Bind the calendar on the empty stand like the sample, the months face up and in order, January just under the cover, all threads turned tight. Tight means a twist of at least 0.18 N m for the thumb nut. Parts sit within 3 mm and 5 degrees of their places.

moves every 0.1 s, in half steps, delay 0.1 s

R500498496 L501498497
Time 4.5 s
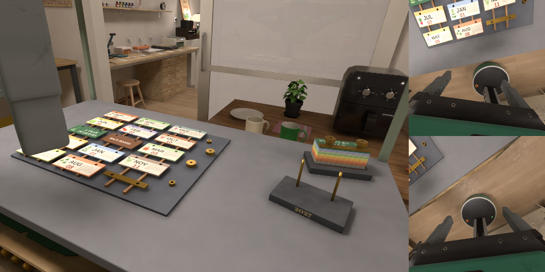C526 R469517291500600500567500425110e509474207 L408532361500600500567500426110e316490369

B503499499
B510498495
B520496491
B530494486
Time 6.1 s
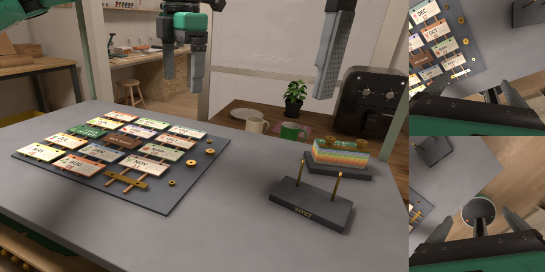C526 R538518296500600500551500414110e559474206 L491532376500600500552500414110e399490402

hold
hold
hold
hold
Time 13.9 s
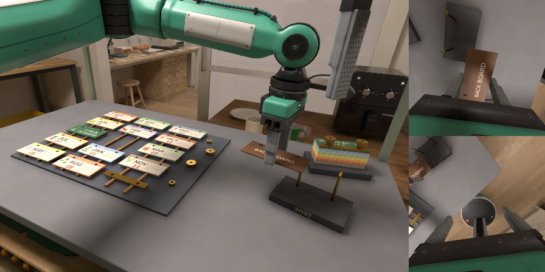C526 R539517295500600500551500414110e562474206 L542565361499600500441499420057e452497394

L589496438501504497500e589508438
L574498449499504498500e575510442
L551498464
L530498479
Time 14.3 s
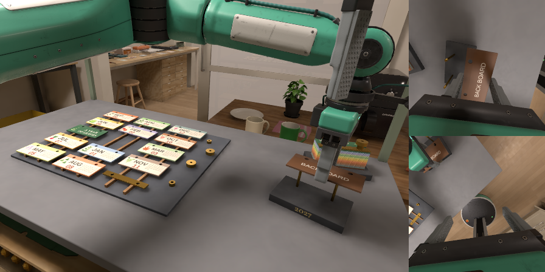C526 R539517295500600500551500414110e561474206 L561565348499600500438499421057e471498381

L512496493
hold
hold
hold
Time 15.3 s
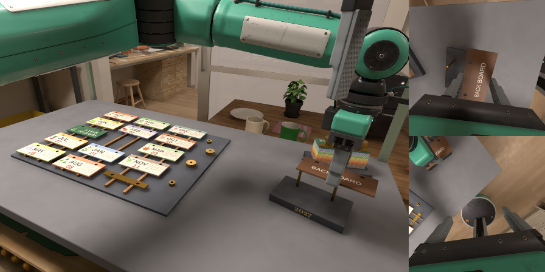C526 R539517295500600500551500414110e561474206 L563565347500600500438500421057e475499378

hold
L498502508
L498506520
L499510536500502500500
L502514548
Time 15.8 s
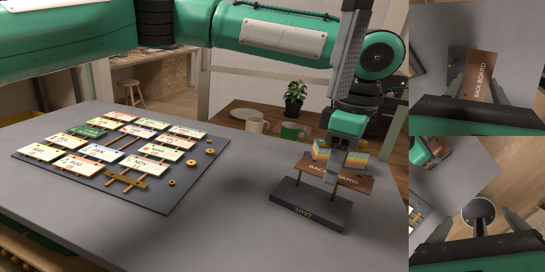C526 R539517295500600500551500414110e561474206 L563566350500600500438500421057e475500379

L501516556
L502516553502500499500
L501512539e501508502
L500506526
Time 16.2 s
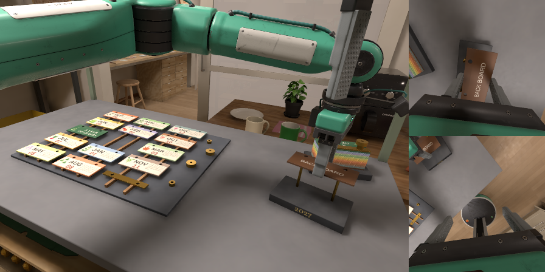C526 R539517295500600500551500414110e561474206 L564570361500600500438500422057e473503381

L497500511
L497500502
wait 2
L500500500
L502502499
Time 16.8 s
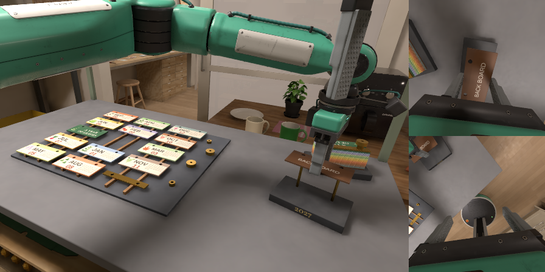C526 R539517295500600500551500414110e562474206 L564571364500600500438500422057e472503382

L502504499
L502506499
L499508498
L499508498
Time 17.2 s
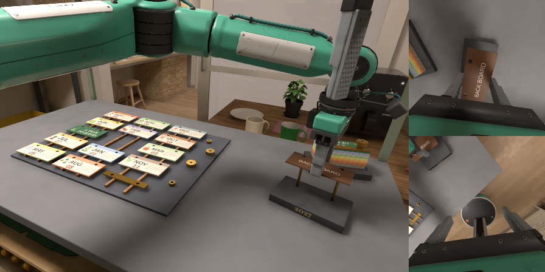C526 R539517295500600500551500414110e562474206 L565572364500600500438500422057e473504381

L497508499
L496508498
L498506497
L499504498
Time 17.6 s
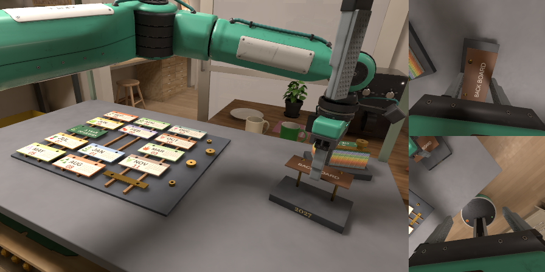C526 R539517295500600500551500414110e562474206 L565575364500600500438501422057e473506381

hold
L497500499
hold
hold
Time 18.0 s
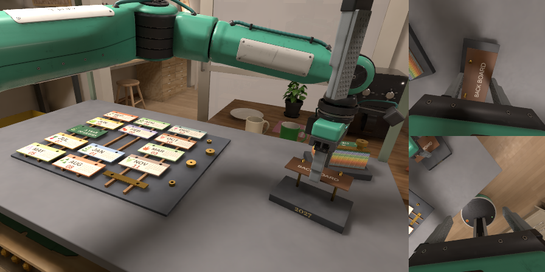C526 R539517295500600500551500414110e562474206 L565576364500600500438500422057e473506381

hold
L499510498
L499526498
L497542499
L497552499e510526494
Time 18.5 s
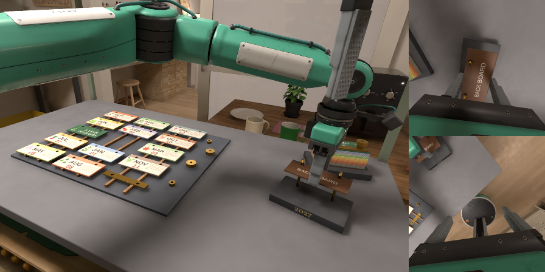C526 R539517295500600500551500414110e562474206 L565579364500600500438500422057e473508381

L497552499
L499542498
L499528498
L497512499500500500515
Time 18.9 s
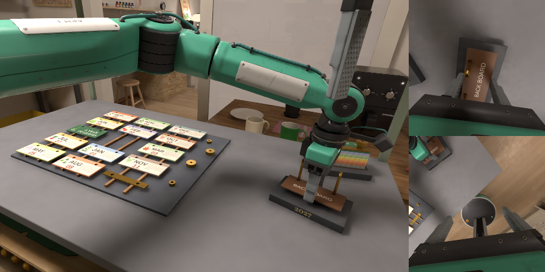C526 R539517295500600500551500414110e562474206 L565590364500600500438500422057e474513381

hold
hold
hold
hold
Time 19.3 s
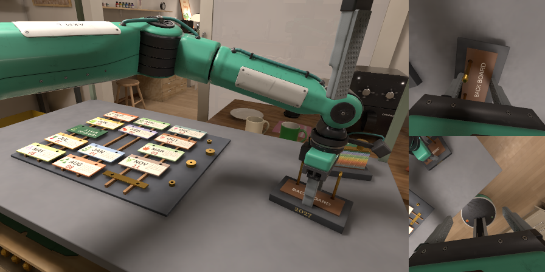C526 R539517295500600500551500414110e562474206 L565592364500600500438500422057e475514381

hold
hold
hold
L499484498
L499466498
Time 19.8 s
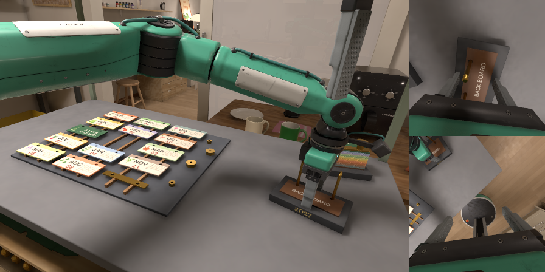C526 R539517295500600500551500414110e562474206 L565592364500600500438500422072e475514381

L497436499
L494412501e496456500
L482406513e488452507
L468416532e468458520
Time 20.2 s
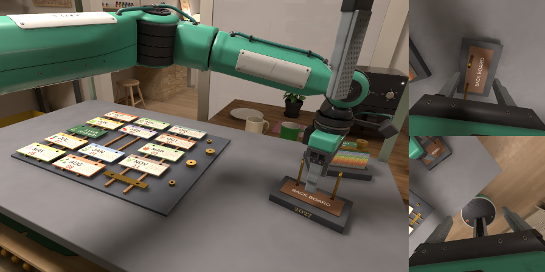C526 R539517295500600500551500414110e562474206 L565582364500600500438500422072e473508381

L448444560498496501500
L428474582498492501500
L420490594500492500500e424500552
L416496596500492500500e421498547
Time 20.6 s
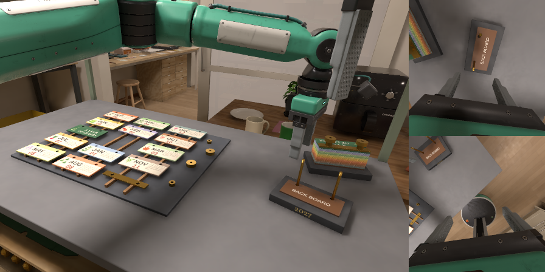C526 R539517295500600500551500414110e561474206 L556567374500600500439500421072e461501389

L415498595500492500500e420504542
L415498595500494500500e417506537
L414498598501494502500e425506530
L416500596501492502500e426508525
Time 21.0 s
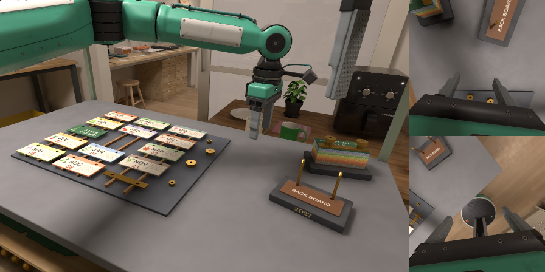C526 R539517295500600500551500414110e562474206 L535566398501600500444500417072e441501399

L418504595500490500500e431514521
L417508594500492500500e433516518
L417516594500492500500e440514513
L419526593501492502500e447516509
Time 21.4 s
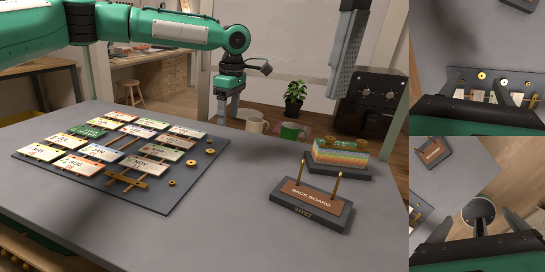C526 R539517295500600500551500414110e562474206 L516568420500600500450500414072e424504404

L421538589501494502500e458520507
L426548586500494500500
L434548576502494499500
L445546562
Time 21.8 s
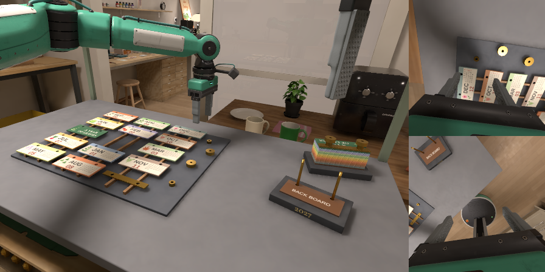C526 R539517295500600500551500414110e562474206 L499576440500600499454499411072e412508406

L462532542502498499500
L477518524500498500500
L489506509501498502500
hold
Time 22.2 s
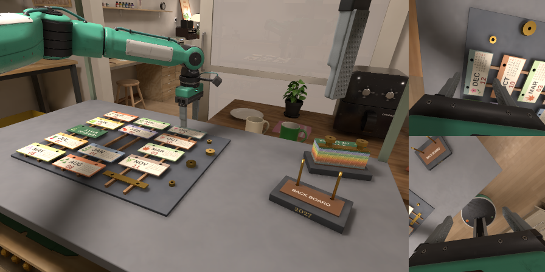C526 R539517295500600500551500414110e562474206 L489584451500600499456500410072e408512407

hold
hold
hold
hold
L501496494
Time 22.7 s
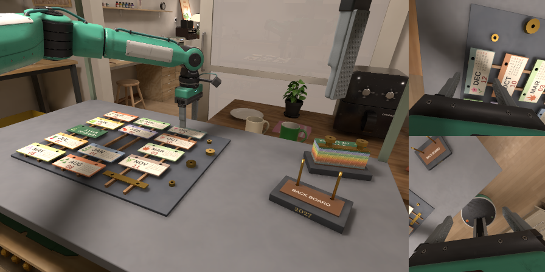C526 R539517295500600500551500414110e562474206 L489585451500600500457500410072e408512407

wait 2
L499496498
hold
L498498497
L497506495
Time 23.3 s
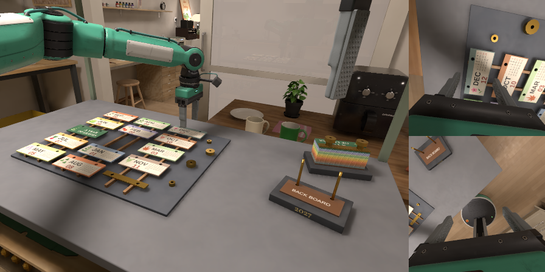C526 R539517295500600500551500414110e562474206 L489584451500600500457500410072e408512407

L495518496
L493530497
L493534497e509506499
L496526498
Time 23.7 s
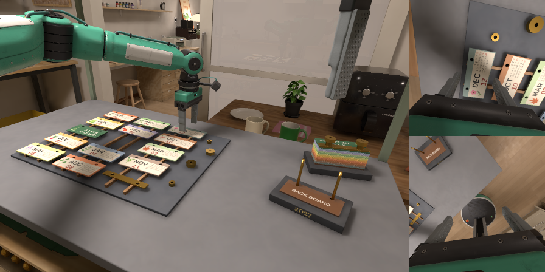C526 R539517295500600500551500414110e562474206 L489589451500600500457500410072e408514407

L499512498
L498504497
L498500497
hold
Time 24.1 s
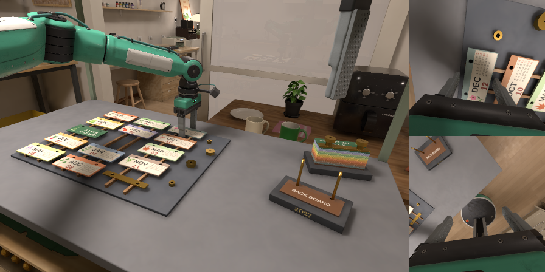C526 R539517295500600500551500414110e561475206 L488593451500600500457500410072e408514407

L499498498500500500474
hold
hold
hold
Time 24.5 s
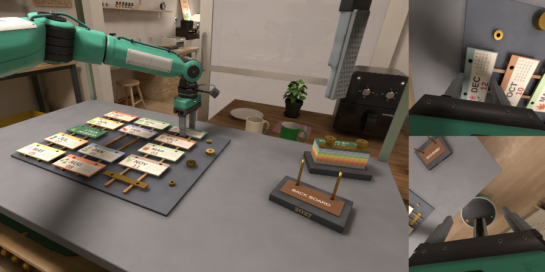C526 R539517295500600500551500414110e561475206 L488593451500600500457500410058e408514407

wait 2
L500484496
L501468494
L509448485
L522432470500502500500
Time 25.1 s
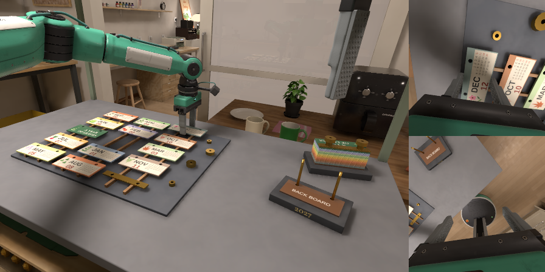C526 R539517295500600500551500414110e561475206 L488590451500600500457500410057e408514407

L541430449500504500500
L559434428500506500500e533470496
L566442417500506500500
L571448414500506500500
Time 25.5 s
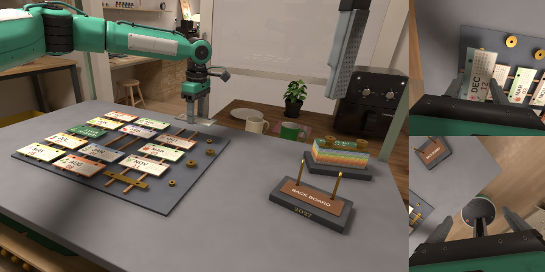C526 R539517295500600500551500414110e561474206 L497576441500600500454500411057e410508406

L572458411500506500500
L574468407500506500500e566484490
L576480406500508500500e573482485
L578488405500508500500e578488482
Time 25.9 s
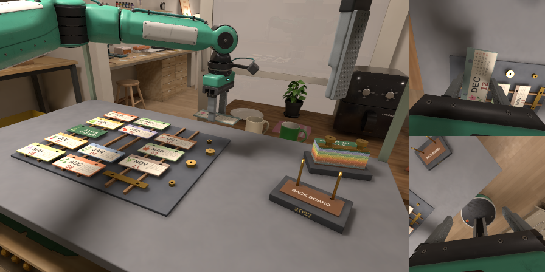C526 R539517295500600500551500414110e562474206 L514567422500600500450500413057e421504405

L578494405499508498500e579494479
L578496405499508498500e583496475
L578498405500506500500e584498469
L578498405500506500500e590498463
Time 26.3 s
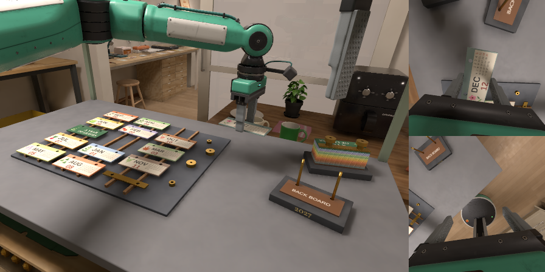C526 R539517295500600500551500414110e562474206 L531566401500600500445500416057e438501401

L578498405500508500500e587500458
L576496406500508500500e588502453
L574496410499506498500e584506450
L571498414501506497500e578506447
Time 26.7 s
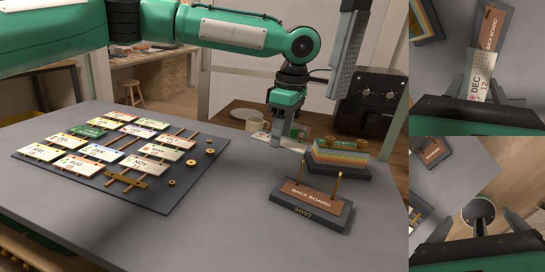C526 R539517295500600500551500414110e562474206 L549566381499600500441499420057e457501392

L557506429502506499500e568510451
L542512446500504500500e555514459
L523516469e532516476
L507518489e513514490
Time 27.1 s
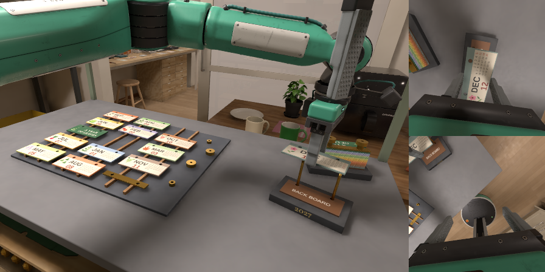C526 R539517295500600500551500414110e561474206 L563568365499600500438500422057e471502382

L499514498
hold
L499500498
hold
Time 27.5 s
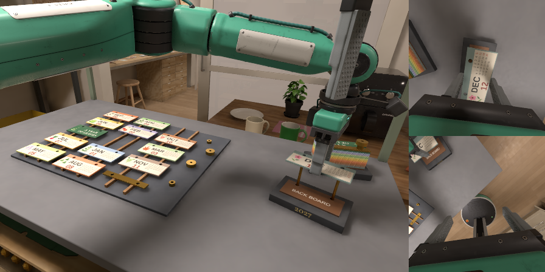C526 R539517295500600500551500414110e562474206 L564571364500600500437500422057e473504381

hold
hold
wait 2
L496498500
hold
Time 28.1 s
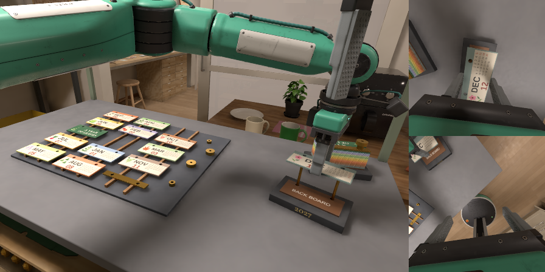C526 R539517295500600500551500414110e561474206 L564571364500600500437500422057e473504381

L496498500
hold
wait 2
L500500500
L502502499
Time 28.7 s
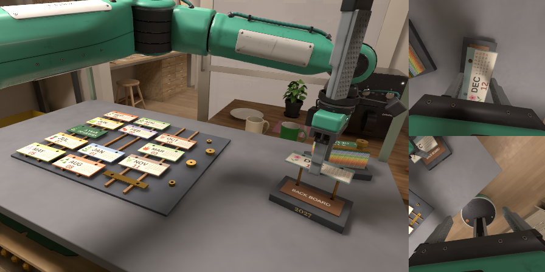C526 R539517295500600500551500414110e562474206 L564571364500600500437500422057e472504382

L502504499
L500506500
L499508498
L499508498
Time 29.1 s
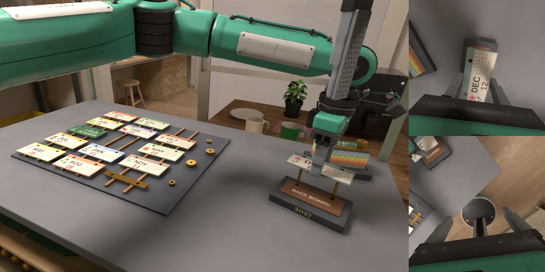C526 R539517295500600500551500414110e562474206 L564572364500600500438500422057e473505381

L497508499
L497508499
L497508499
L498504497
